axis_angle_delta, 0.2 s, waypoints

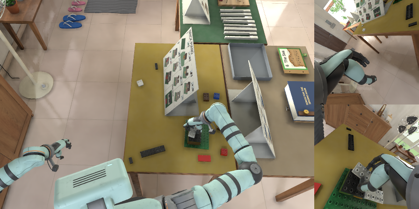R 440 -409 865, -20 3 -98, 55 83 -9, 17, tips 14 18 91, 15 57 92, 6 37 57. L 447 201 917, 0 0 -100, -82 57 0, 39, tips 12 -13 104, 18 -65 105, 3 -65 105. Base. Camera -40 -119 2014, 50 -11 -86, -22 -98 0

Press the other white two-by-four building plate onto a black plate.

right position: -1.1 -2.2 -0.5; rotation: -0.02 0.11 0.99 10.6; gripper: 1.3; thumb: 0.0 0.2 -0.1; index: 0.0 -0.4 -0.1; middle: 0.0 0.0 0.0
left position: 0.0 0.0 0.0; gripper: 3.9; thumb: 0.0 0.0 0.0; index: 0.0 -0.1 0.0; middle: 0.0 -0.1 0.0
base: 0.0 0.0 0.0
